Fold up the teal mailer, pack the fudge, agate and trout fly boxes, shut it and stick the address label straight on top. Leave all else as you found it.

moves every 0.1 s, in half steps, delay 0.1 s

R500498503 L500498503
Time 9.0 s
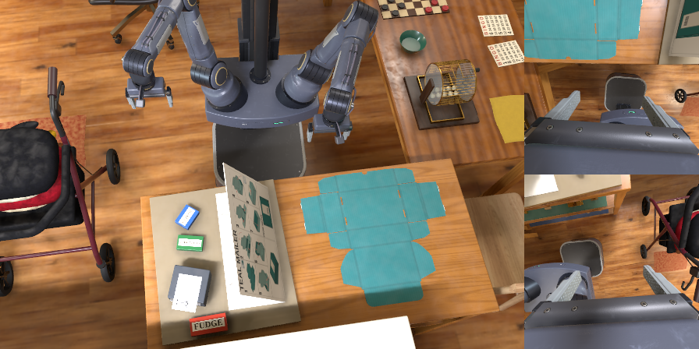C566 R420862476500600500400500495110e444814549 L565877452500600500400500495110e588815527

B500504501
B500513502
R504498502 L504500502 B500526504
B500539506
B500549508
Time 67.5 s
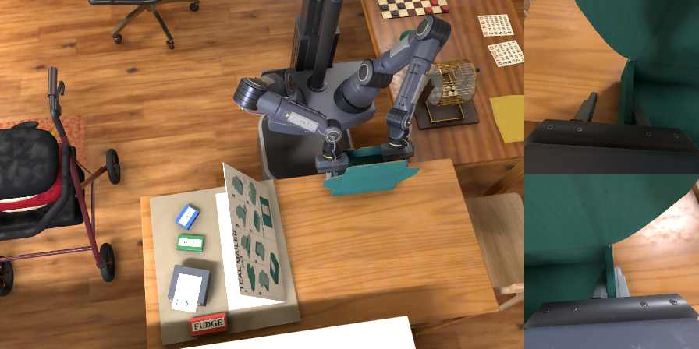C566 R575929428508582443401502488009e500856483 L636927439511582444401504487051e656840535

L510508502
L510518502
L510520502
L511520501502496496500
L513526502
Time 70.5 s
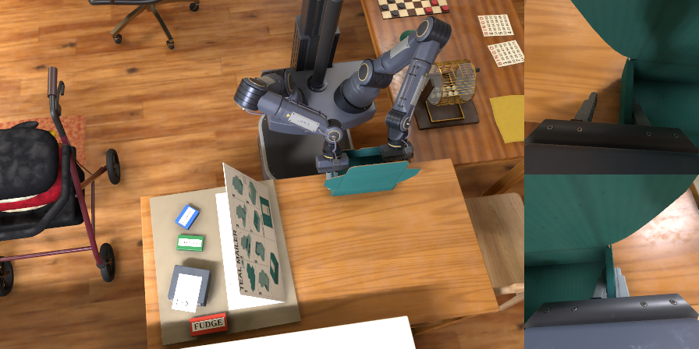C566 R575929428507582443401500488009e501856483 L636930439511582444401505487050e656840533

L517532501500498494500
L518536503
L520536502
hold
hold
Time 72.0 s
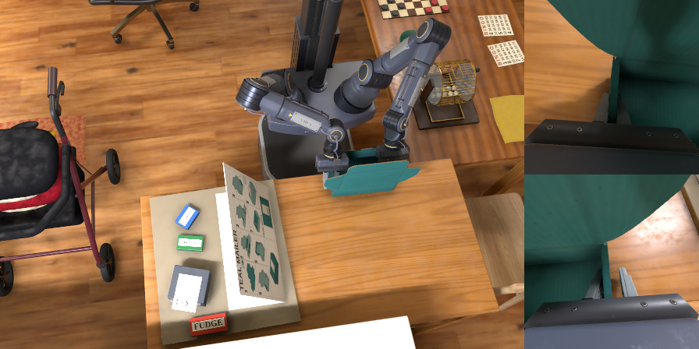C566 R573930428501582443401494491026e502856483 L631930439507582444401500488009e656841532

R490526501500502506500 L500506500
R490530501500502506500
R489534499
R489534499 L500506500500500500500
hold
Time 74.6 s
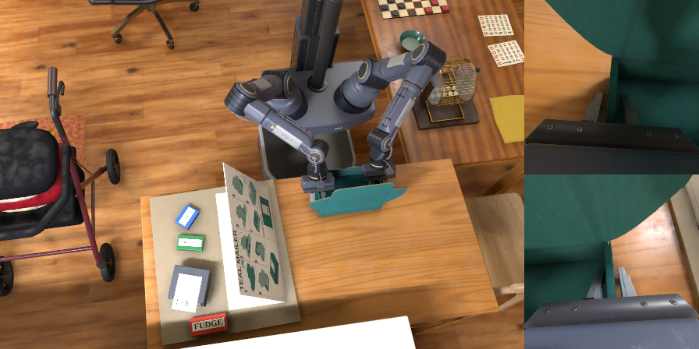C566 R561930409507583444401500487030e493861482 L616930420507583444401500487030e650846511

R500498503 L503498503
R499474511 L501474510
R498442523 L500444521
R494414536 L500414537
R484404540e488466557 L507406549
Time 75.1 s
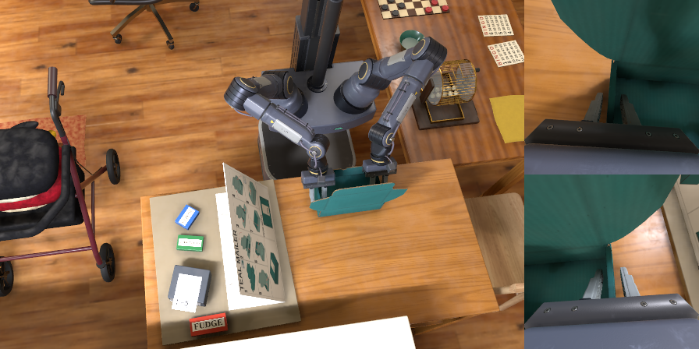C566 R561920413507582444401500488030e492856489 L616920424508582444401500487030e651843519

R448410510503496500500e473480555 L535426570508500501500
R411424476507492502500e464496541 L567456588517502501500
R397432456508490504500e467508520 L580474595521502503500
R398428450508490504500e473514502 L584474599521500503500
R407424446507492502500e484520482 L583476598520500502500
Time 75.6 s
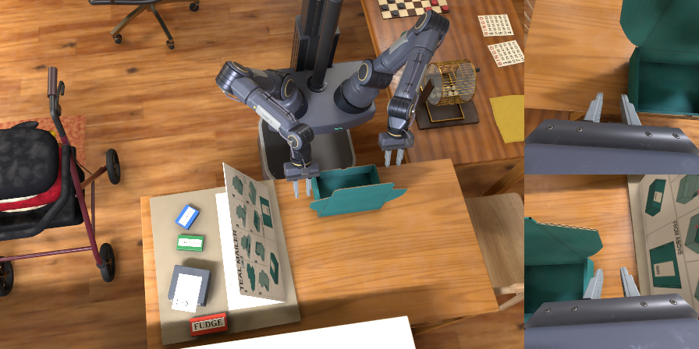C566 R540898408509585449402499481030e484855498 L632906446506589455401500488030e655839545

R408420441508492501500e496526464 L584478599520500502500
R411422447507490502500e507526455 L584484599518500503500
R405424452507490502500e515524450 L588486601517500501500
R406434464505492503500e522520452 L588488601517500501500
R420448476505494503500 L584490599514500501500
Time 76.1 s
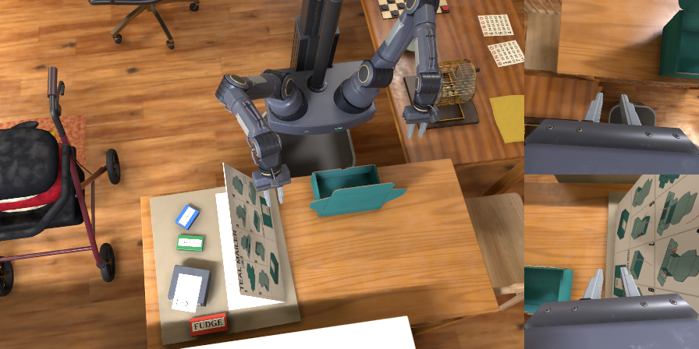C566 R515878394513589456404500472030e486861487 L654902472504595468401500488030e650840569

R453472488503496503500 L576490590511500501500
R483490496 L566490578511498501500
L539494546
R501500502
hold
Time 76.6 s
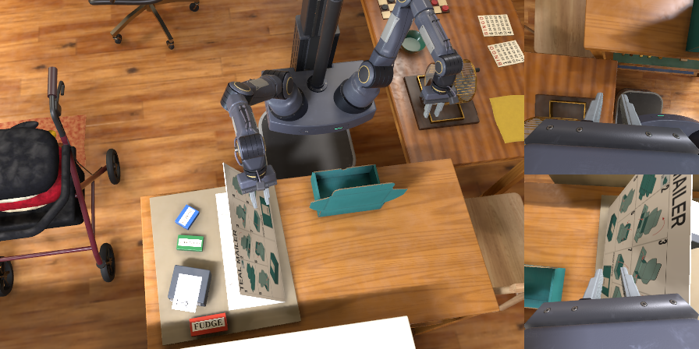C566 R509874392513589457405500470030e489862483 L667900487503597475401500488030e645842578

hold
L501500504
hold
R500494503 L501496502
R500482503e499486498 L501484502e497482497
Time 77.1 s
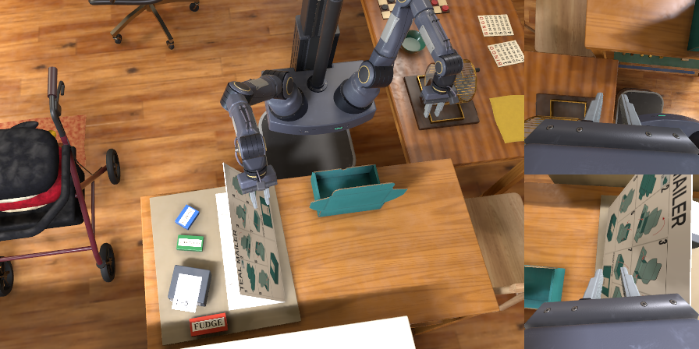C566 R509874392513589457404500471030e489862483 L667899488503597475401500487030e645842578

R501468502e497468500 L500468503e499464498
R500454503e502456499 L500454503e500454500
R500446503e509456495 L498446501e502456499
R501446502e509458495 L500448500e500458497
R500454500e503460497 L501456502e502458499
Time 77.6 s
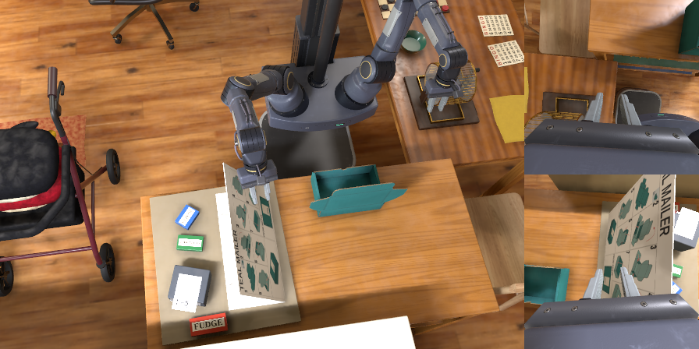C566 R509862392513589457404500471030e490851483 L667888487503597475401500487030e645832578

R498456501e500458500 L500458503e502456499
R500456503e498456501 L500456503e500456500
R500460503e497458503 L500460503e499456498
R500472503e488462505 L501472502e500458497
Re491480505
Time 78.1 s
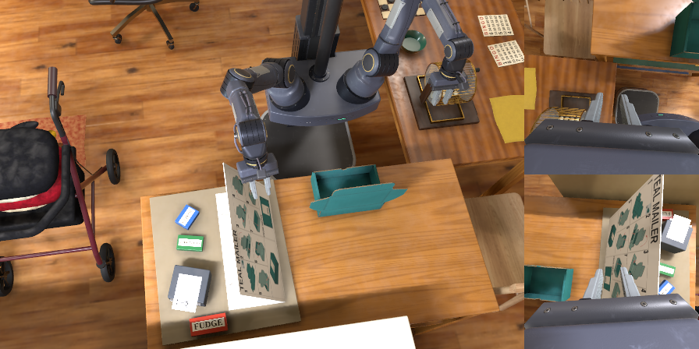C566 R509852392513589457404499470030e489840483 L667878488503597475401500487030e645821578

hold
R501498502
hold
hold
B500499500
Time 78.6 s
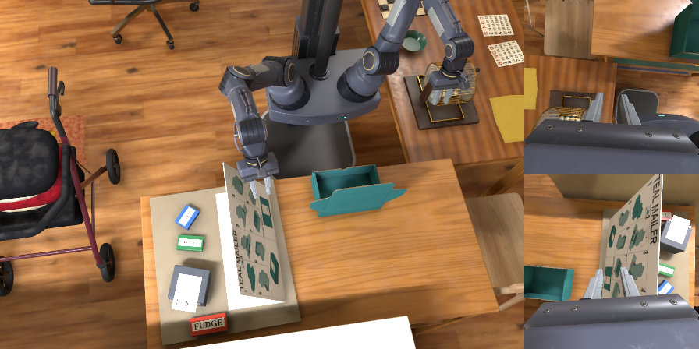C566 R509852392513589457404499470030e489840483 L667877487503597475401500487030e645820578

B502492500
L498498501 B504479500
B506465500
R490502501500500497500 B509453500
B511445500
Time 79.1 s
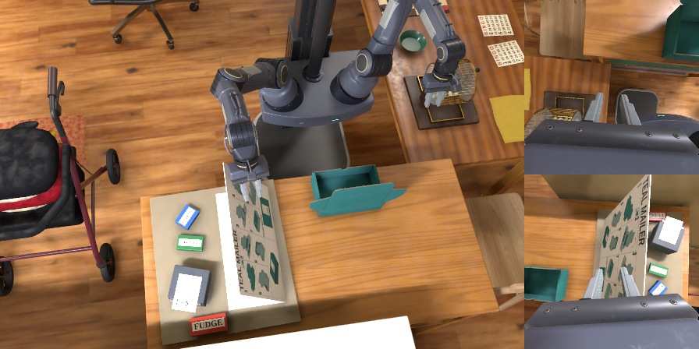C566 R496852388513589457404500471030e476840479 L654877483503597475401500487030e632820573

B511442500
B511439500
B511441500
B510448500
B508456500
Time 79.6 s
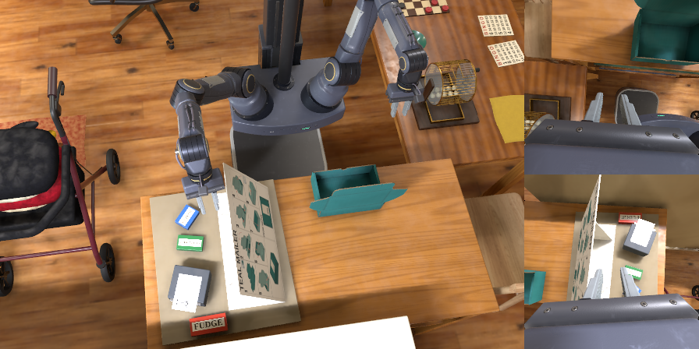C566 R465852378514589457404501471030e446840470 L624877473503597475401500487030e602820564

B506468500
B503481500
hold
hold
hold
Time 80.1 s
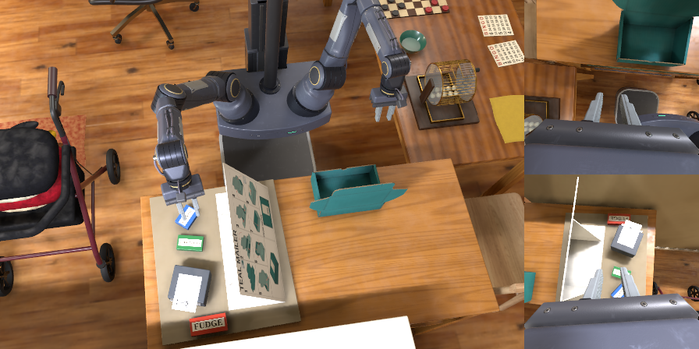C566 R457852376514589457404500470030e437840467 L616877471503597475401500487030e593820561

hold
hold
hold
hold
R490534495504478505540
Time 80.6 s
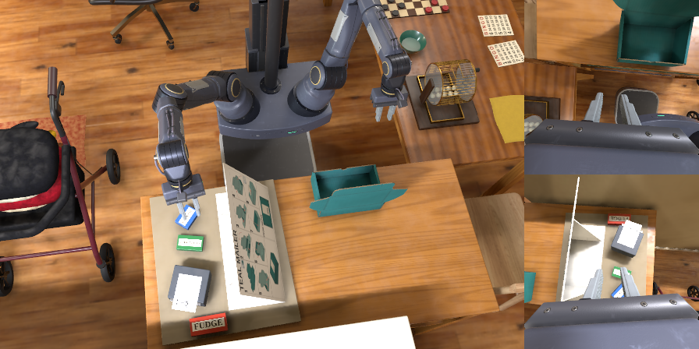C566 R457852376514589457404500471030e437840467 L615877471503597475401500487030e593820561

R480570488508454509540
R473590484509442511540
R476592487509440511540
R479596491508440512532
R480598496508440512500
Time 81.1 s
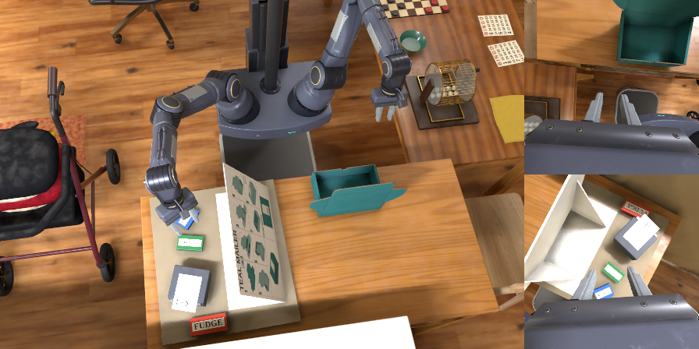C566 R451875372522594473430496429069e434851459 L615877471503597475401500487030e593820561

R483604501509438511500e490556469
R487604509509440511500e486556475
R491602518508442512500e478546487
R496600527508442512500e476540494
R497596524506452510500e479538497
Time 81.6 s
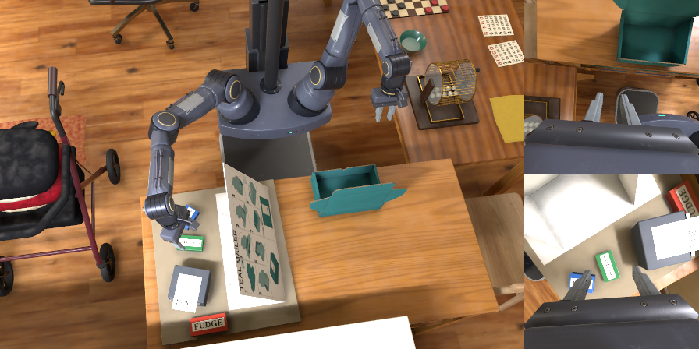C566 R448903374522597493479498402072e429864454 L615877471503597475401500487030e593820561

R499584517505466506500
R501548510503484503500
R501516504
hold
R501496502500500500500
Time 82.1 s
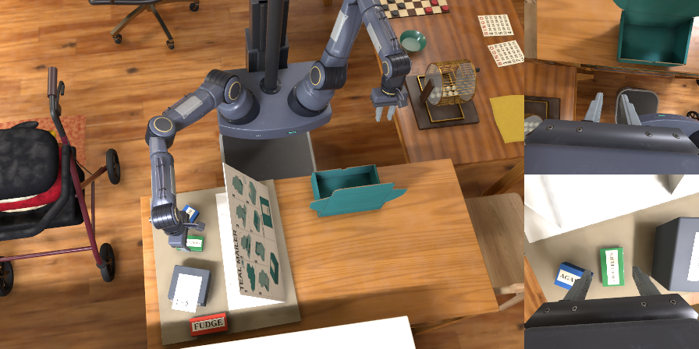C566 R448915377519598499494500400072e426868454 L615877471503597475401500487030e593820561

hold
R500502503
R500530503500502500500
R501558502500504500500
R501568502
R501556502500502500474
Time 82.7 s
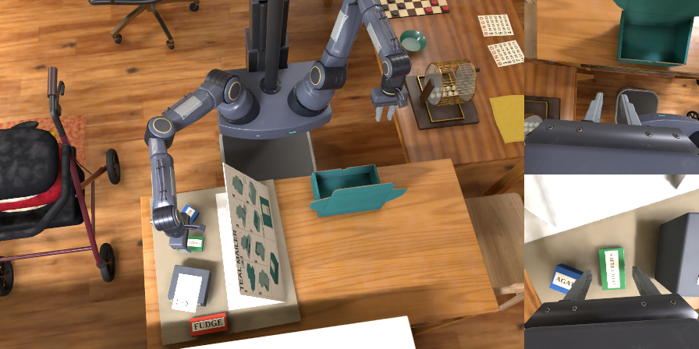C566 R448923377519598499493500400072e424872454 L615877471503597475401500487030e593820561

R500532503
R500510503
hold
hold
hold
